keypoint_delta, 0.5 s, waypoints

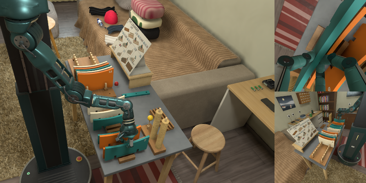R 71 1112 814, 0 100 0, -38 0 92, 5, tips 0 -19 153, 6 4 148, -5 3 151. Base. Camera 2014, 8 66 75, 99 -11 0

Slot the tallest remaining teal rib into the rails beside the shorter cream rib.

R500396500502500496498500505t500523487i484491488m523487481 B500500500
